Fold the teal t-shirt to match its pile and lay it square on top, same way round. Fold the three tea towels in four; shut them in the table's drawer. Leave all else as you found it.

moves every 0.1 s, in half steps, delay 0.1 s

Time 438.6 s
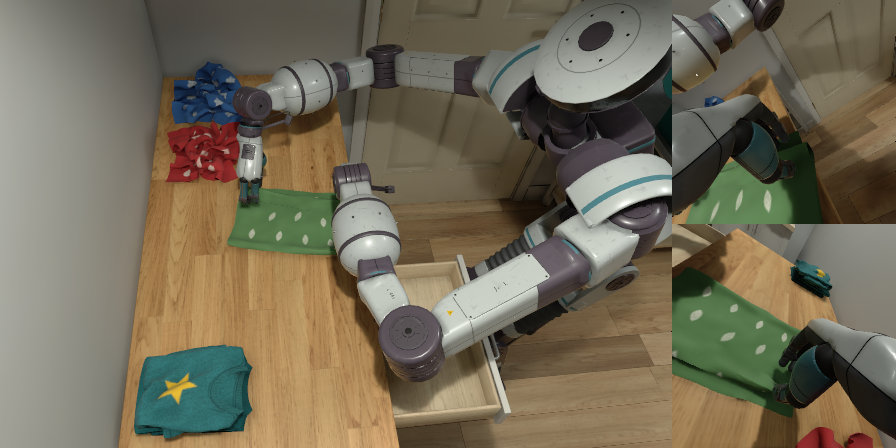C552 R453792508501600506484506401034t522531653i530585654m506586654e545745594 L518793504500600507508507401034t521469653i530414654m506415654e543732364

R540496514519494495500 L438498517520500501500e506524505
R538498513518496497500 L442496515519500502500e505522507
R525508507 L464508510513500503500e506520505
R510516503 L486518504
R502522501 L497522500
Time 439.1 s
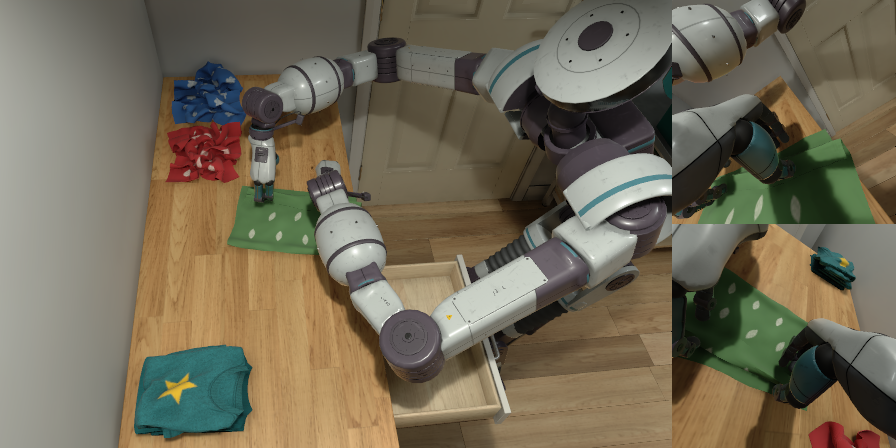C552 R462793511502598520488520403034t522531653i530585654m506586654e546742597 L505793508499598521508521402034t521469653i530414654m506415654e545738365

R500522500 L500522500
R500514500 L500514500
hold
hold
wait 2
R500502500
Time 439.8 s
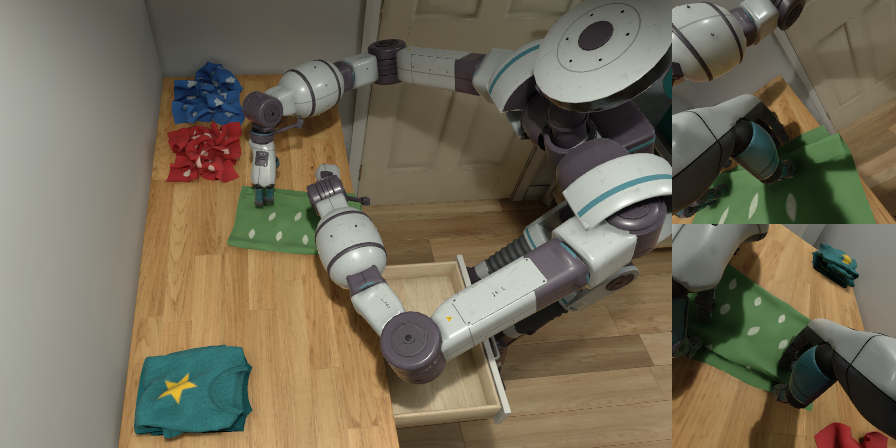C552 R462796512502598520488520403034t522531653i530585654m506586654e546743597 L505797508498598521508521403034t521469653i530414654m506415654e546741366

L500502500
R500502500
R500502500 L500502500
L500502500
R500502500
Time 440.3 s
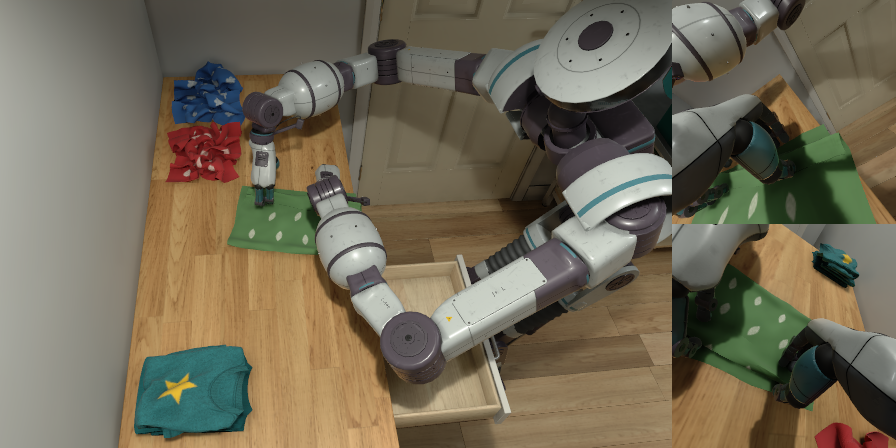C552 R462796512502598520488520403034t522531653i530585654m506586654e547743597 L505797508498598521508521403034t521469653i530414654m506415654e546741366

L500502500
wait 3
R500502500 L500502500
R500504503 L500504503
R499506504 L499506504
hold
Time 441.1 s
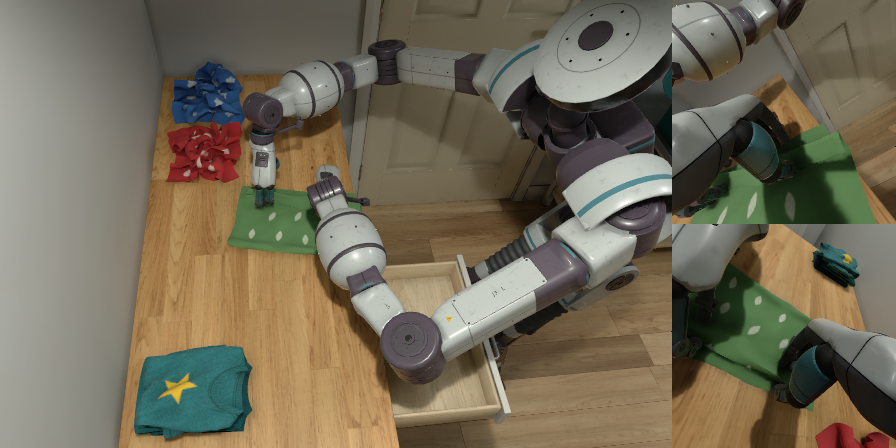C552 R462797512502598520488520403034t522531653i530585654m506586654e547744597 L505798509498598521508521403034t521469653i530414654m506415654e546741366

R500504503
L502502501
R500502500
hold
Lt501500500
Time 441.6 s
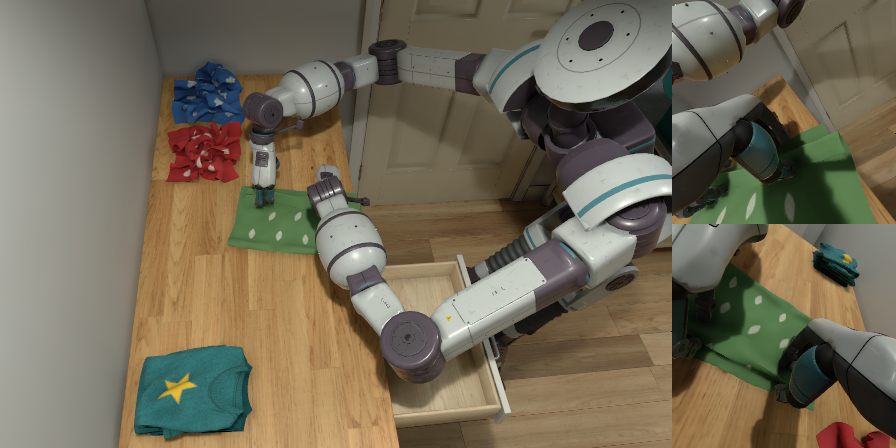C552 R462797512502598519488520403034t522531653i530585654m506586654e547744597 L505798509498598521508521403034t521469653i530414654m506415654e546742366

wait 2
R501502506 L499502504
R500502516i500500501 L499502514
R501500524 L500500523
R501500527 L501500527
R501500527 L501498527
R500498526 L501498524
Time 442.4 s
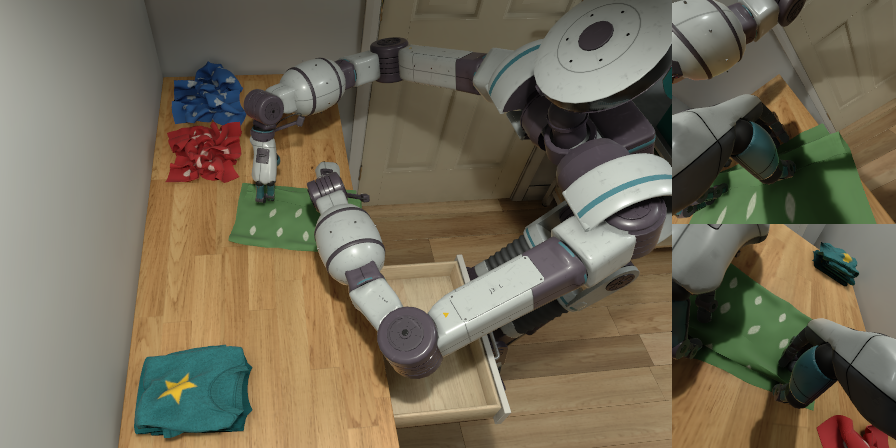C552 R462797516502598520488520403034t522531653i530585655m506585654e548743599 L505798513498598521508521402035t522470653i530414654m506415654e544742369

R501498524i500500499 L501498524
R501498524 L501500524
R501500524 L501500524
R501500524 L501502524
R501502524 L503502525
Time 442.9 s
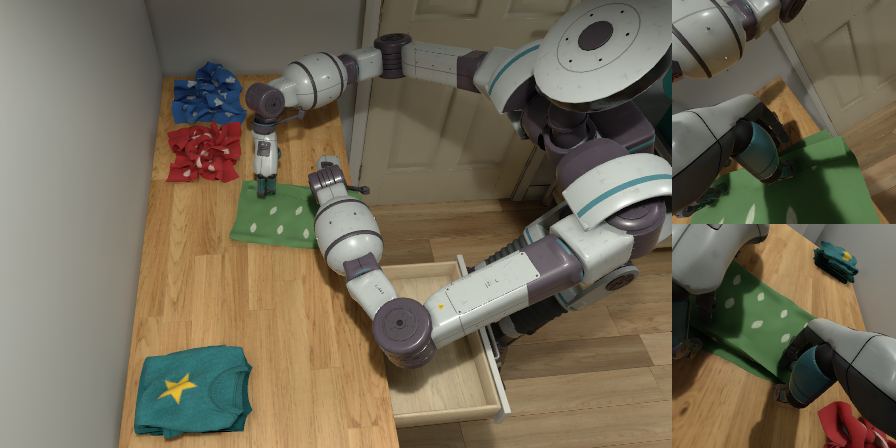C552 R462797522502598520488520403034t522531653i530585654m506585654e551741603 L505798519498598521508521402035t522470653i530414654m506415654e543743375

R500502526 L501502524
R499502520 L501502518
R500500510 L500502510
hold
hold
